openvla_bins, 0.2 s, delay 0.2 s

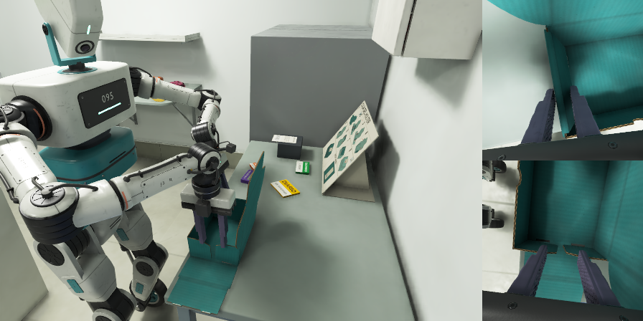R -76 217 801, 3 86 52, 96 11 -25, 50. L -47 151 997, 28 92 26, -31 34 -89, 25. Base. Camera 650, 0 -88 -47

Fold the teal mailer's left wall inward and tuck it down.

128 128 128 128 128 128 103 128 127 130 123 130 130 22 128 128 128
